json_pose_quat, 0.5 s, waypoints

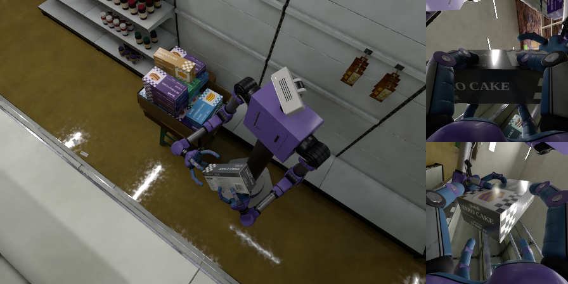R 437 -96 1012, -16 96 23, 49 -12 86, 175, tips 0 -98 179, 97 0 179, 0 97 179, -98 0 179. L 401 60 1045, -7 -77 64, -41 -56 -72, 117, tips 0 68 179, 65 2 179, -2 -68 178, -67 -2 178. Camera 803 263 2510, -31 -29 -91, -76 65 5
{"right": {"position": [0.437, -0.096, 1.012], "rotation": [0.251, -0.099, -0.613, -0.743], "gripper": 0.175, "thumb": [0.000, -0.098, 0.179], "index": [0.097, 0.000, 0.179], "middle": [0.000, 0.097, 0.179], "ring": [-0.098, 0.000, 0.179]}, "left": {"position": [0.401, 0.060, 1.045], "rotation": [0.205, 0.058, -0.423, 0.881], "gripper": 0.117, "thumb": [0.000, 0.068, 0.179], "index": [0.065, 0.002, 0.179], "middle": [-0.002, -0.068, 0.178], "ring": [-0.067, -0.002, 0.178]}}

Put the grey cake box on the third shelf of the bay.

{"right": {"position": [0.428, -0.041, 1.025], "rotation": [0.250, -0.099, -0.613, -0.743], "index": [0.098, 0.000, 0.179], "middle": [0.000, 0.098, 0.179]}, "left": {"position": [0.401, 0.059, 1.046], "rotation": [0.205, 0.058, -0.421, 0.882], "gripper": 0.101, "thumb": [0.000, 0.055, 0.177], "index": [0.048, -0.010, 0.175], "middle": [0.010, -0.051, 0.175], "ring": [-0.051, 0.011, 0.175]}}
